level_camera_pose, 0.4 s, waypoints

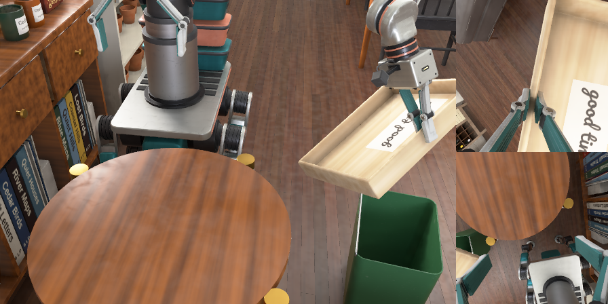R -166 373 817, 0 100 0, -99 0 14, 144. L 430 554 804, 39 87 -30, -35 44 82, 10. Camera 648, 0 60 80, 100 0 0
R459593454500600500401500514144 L607639451539587470465544582010

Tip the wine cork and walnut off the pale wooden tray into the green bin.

L594630446513597481443523579000
